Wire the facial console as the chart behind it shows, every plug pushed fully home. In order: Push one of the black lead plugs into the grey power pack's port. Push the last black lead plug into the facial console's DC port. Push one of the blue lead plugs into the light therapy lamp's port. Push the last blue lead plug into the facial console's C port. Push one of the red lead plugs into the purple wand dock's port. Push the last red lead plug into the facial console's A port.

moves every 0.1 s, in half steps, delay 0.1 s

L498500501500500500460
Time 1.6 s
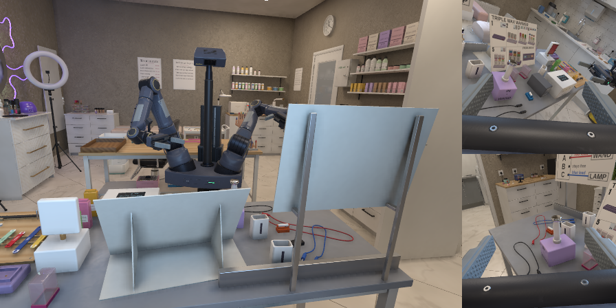C513 R440558539593507464464500407110e388495611 L557536578437513424426461555110e544524682

R488500495502504503500 L490508492501504495460
R471502487502512508500 L477522481506508487460
R452504475506522515500 L456542466510516478500
R436508466511530522500 L439558452514524468460
R419508458514540524500 L426572439518530459460
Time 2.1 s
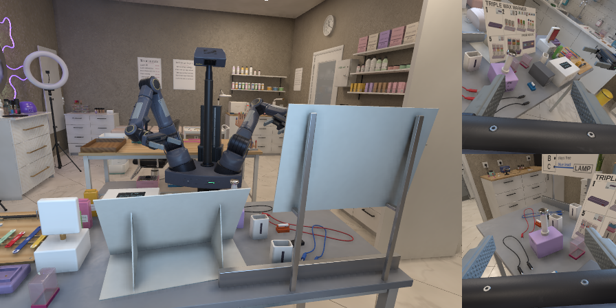C513 R433559535587516454453500412110e387495615 L551543573433525430427466559073e546521679

R405510450517546525500 L421578433518532457461e532450421
R394512447518550522500 L418582432516536456500
R390512444517554518500 L419582434514538457500
R387510444518556515500 L419582434512538458500
R386508445516556511500 L421584433509538460500
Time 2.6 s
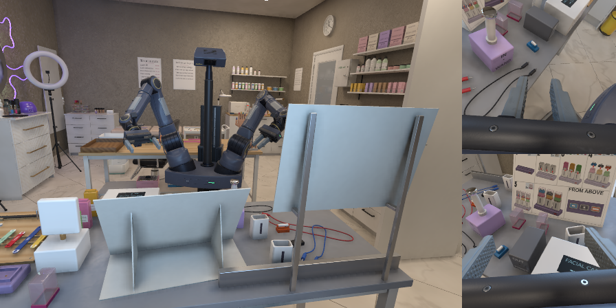C513 R406562522555539427420500440110e386494627 L530564556431560459439483578027e553507656

R388508445514554508500 L422586435506540459500
R399510451513550506500 L425586437506538459500
R411506460509546504500 L424588436506540459500
R429504468507536503500 L425588433506540459500
R458504481504522502500 L429588435503538459500
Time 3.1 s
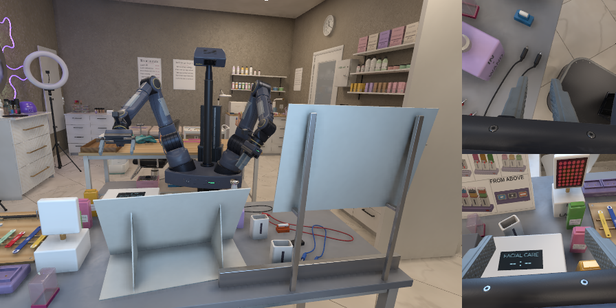C513 R380564509517550415402500481110e386494624 L509587539449585487468495595027e541494615

R483500491503510501500 L434586439500536461500
L445574451498532466500
L460558463499524475500
L475538478500514484500
R502498503 L489516490
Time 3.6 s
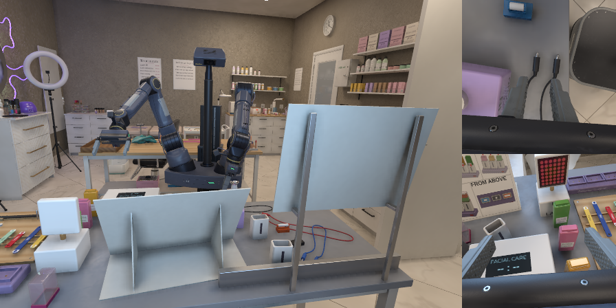C513 R376565507510552415401500488110e387494622 L494608525476597500496499600027e514498583

hold
L503498501498500501500
hold
R501500502 L501498502
hold
hold
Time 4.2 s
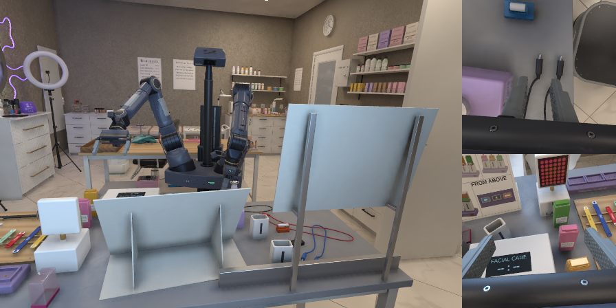C513 R376565507511552415401500488110e387494622 L494608525476597499497500600027e513498583

L502496503
hold
hold
hold
L496518500495500499500
L491540501490500499500
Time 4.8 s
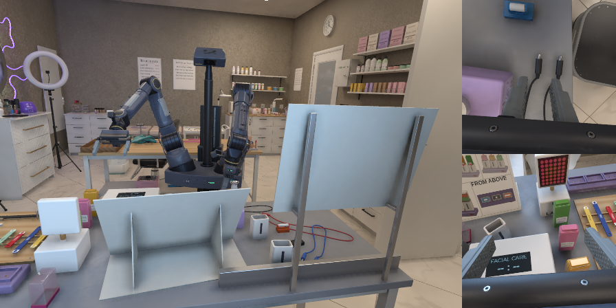C513 R376565507511552415401500488110e387494622 L494608525476597499496500600027e513498583

L489558502486500499500
L492564502482500501500
L495566503484500500500
L497560502486498499500
L498546501
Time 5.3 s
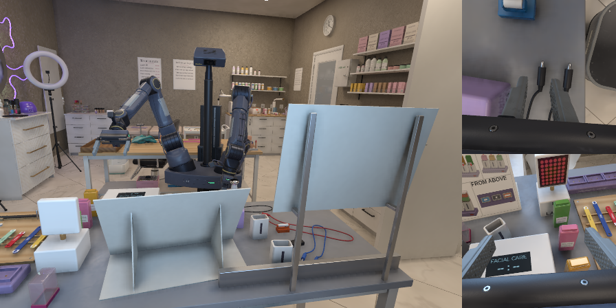C513 R376565507511552415401500488110e387494622 L492622525476596488497512599027e513502577

L501534502
L500518500
hold
hold
L499500503498500501473
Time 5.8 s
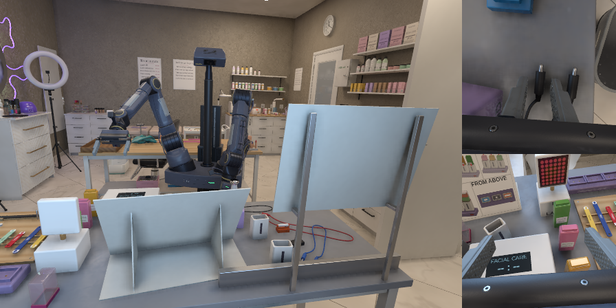C513 R376565507511552415401500488110e387494622 L491630525477596484496515599027e513505571

hold
hold
hold
hold
hold
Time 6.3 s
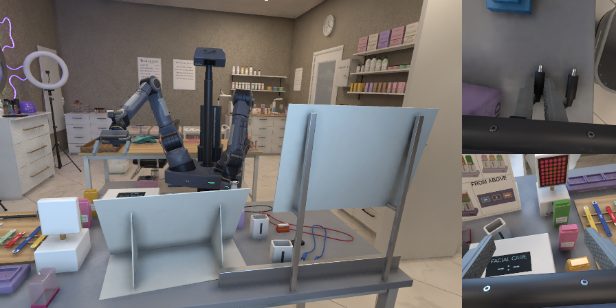C513 R376565507511552415401500488110e387494622 L491630525476596483496516599011e514505572

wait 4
L502500499
hold
hold
L501500502
hold
hold
L501492502
L501484502
L499472503
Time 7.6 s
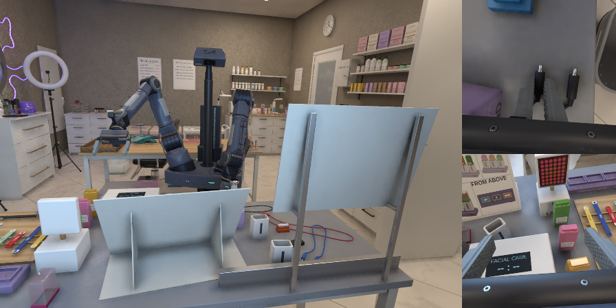C513 R376565507511552415401500488110e387494622 L491629525476596483496516599011e514504573

L501466502
L501476502
hold
hold
L499474498501496506500
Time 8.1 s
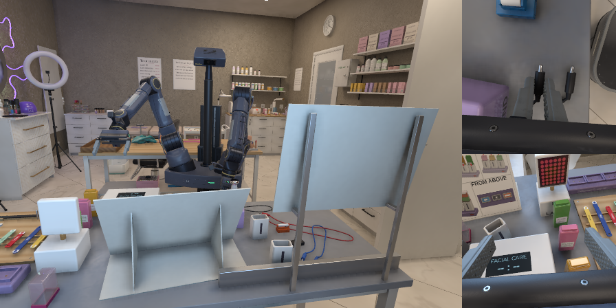C513 R376565507511552415401500488110e387494622 L491624525476596483496516599011e513502576

L495450496504488514500
L491436489501476525500
L486434480499466533500
L482438474496460537500
L475440470494456536500
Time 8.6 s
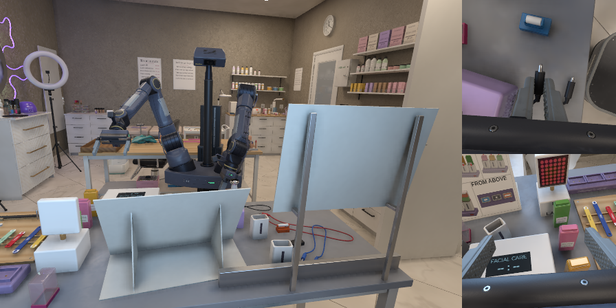C513 R376565507511552415401500488110e387494622 L489611521462590478474512596011e523498585

L472442468490452534500
L467444468488450530500
L458446469486448527500
L451446473487446522500
L439452483490442515500
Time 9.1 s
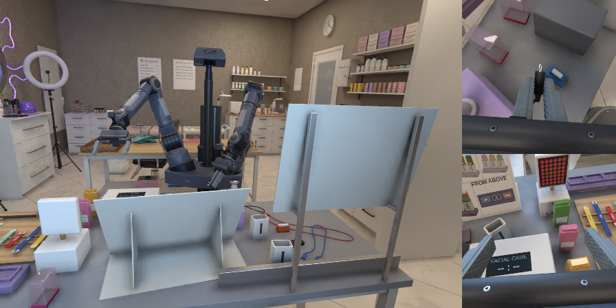C513 R376565507511552415401500488110e387494622 L481598513454575453436508576011e529496590

L425462496494442510500e474496495
L410482514499442505500e446500479
L406504530505444501500
L410530544512448500500
L420552550516452500500
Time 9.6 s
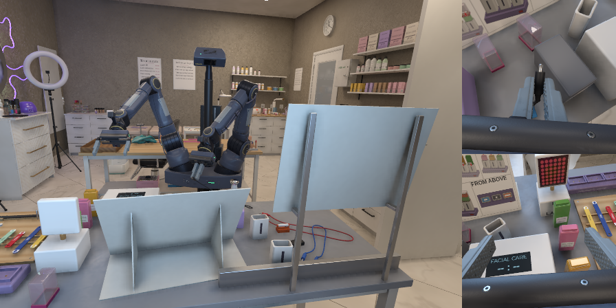C513 R376565507511552415401500488110e387494622 L458592515482572433404502529011e512496586

L430570551518456499500
L436584550521456499500
L449588540522460501500
L459586529521464504500
L474572511517470506500
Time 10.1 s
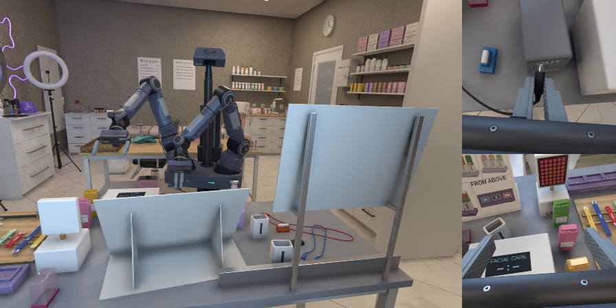C513 R376565507511552415401500488110e387494622 L441613527507583445401501489011e485508576

L487552498513478506500
L497528495507488503500
L499508498
hold
hold
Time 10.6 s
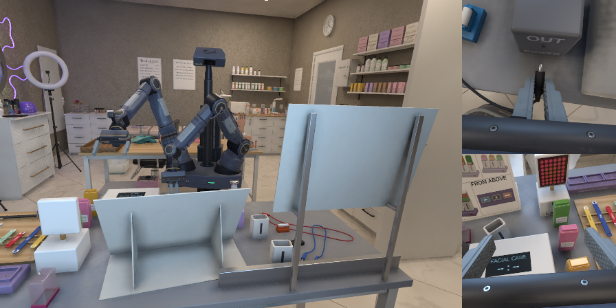C513 R376565507511552415401500488110e387494622 L438622527512587453403500475011e481514572

hold
hold
L503498501
L503496501
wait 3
L502496496509500504500
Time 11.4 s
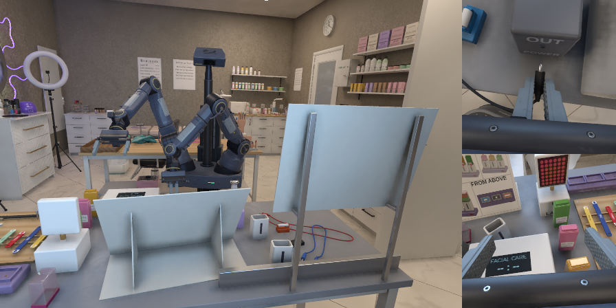C513 R376565507511552415401500488110e387494622 L438622527512587452403500476011e481513572

L505494492520500507500
L506492490527500507500
L504492491528500509500
L503494493525500506500
L505496492519500505500
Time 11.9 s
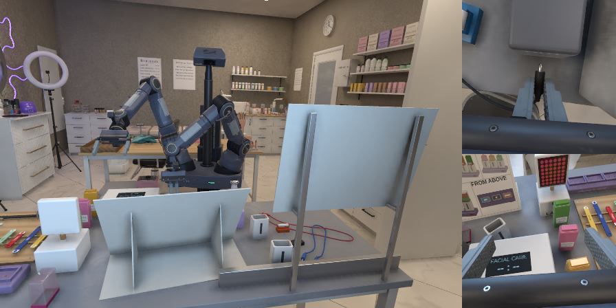C513 R376565507511552415401500488110e387494622 L438621524507596472403500476011e492516563

L504498491511502503500
L505498488
L505500488
L506500490
L506500487
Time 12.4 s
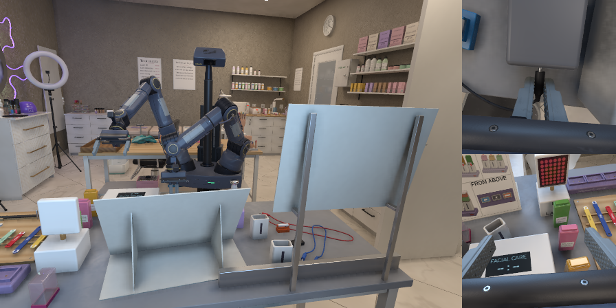C513 R376565507511552415401500488110e387494622 L439620522506597477403500477011e494518561

L507500484
L508500482
L509500480
L507500484
L506500487
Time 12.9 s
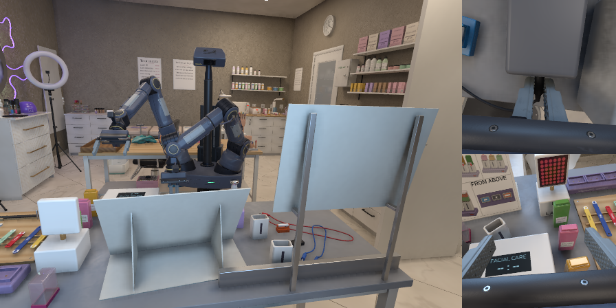C513 R376565507511552415401500488110e387494622 L439620520505598479403500477011e495519559

hold
hold
L504500495
L503500501
L502500503
L502500503
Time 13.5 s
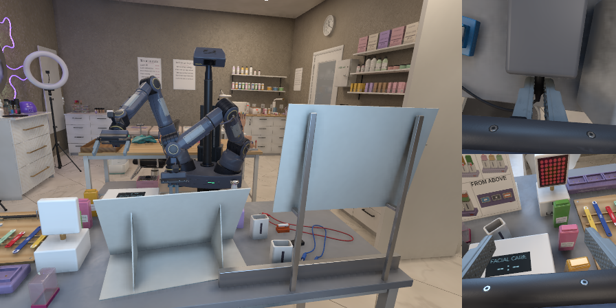C513 R376565507511552415401500488110e387494622 L439620520505597478403500477011e495519560

hold
hold
L502500503500498500516
hold
L502500503500500500500
hold
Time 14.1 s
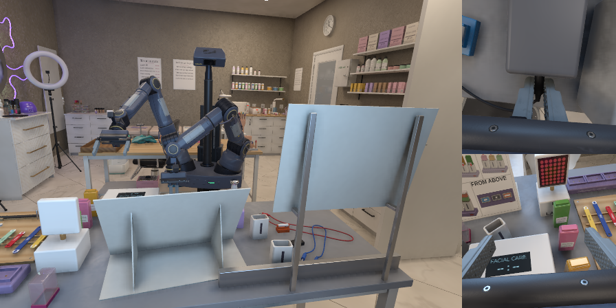C513 R376565507511552415401500488110e387494622 L439620520506597477403500476011e494518560

hold
hold
hold
hold
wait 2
L501476506
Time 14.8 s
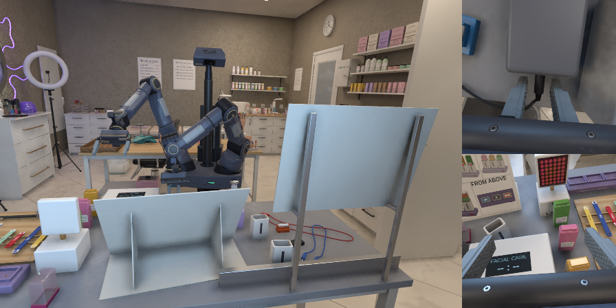C513 R376565507511552415401500488110e387494622 L439621520506597477403500476027e494519560

L504454511498502501500
L525444518490516499500
L548450522482534497500
L573458524476546498500
L584468524474552499500
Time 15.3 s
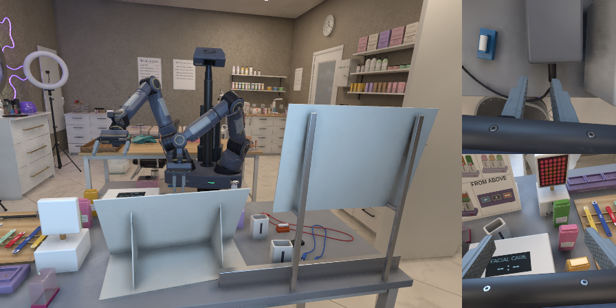C513 R376565507511552415401500488110e387494622 L446609524502594467400499493027e502510566

L591474525475558501500
L593478524477558504500
L598484523479560508500
L597488526482560509500
L584494527483550510500
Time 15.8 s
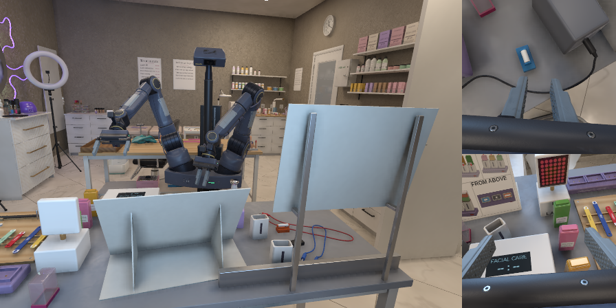C513 R376565507511552415401500488110e387494622 L470604529476585453411500545027e528499585

L566500526486538511500
L559506528487536510500e548502541
L555510530488532512500e545508529
L552516529488528514500
L549518527486524515500
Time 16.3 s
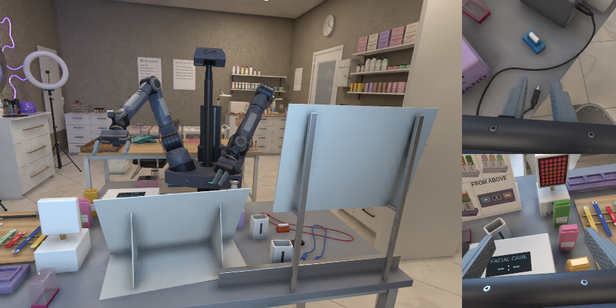C513 R376565507511552415401500488110e387494622 L487605536452575455431499572027e544498599

L548522530484524516500
L541528529485522518500
L532532527489518516500
L519520517493510509500
hold
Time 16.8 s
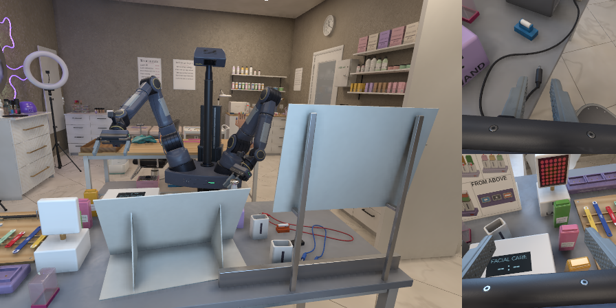C513 R376565507511552415401500488110e387494622 L498612543434562458446500584027e551503594

hold
L498500501
hold
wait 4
L498500501
hold
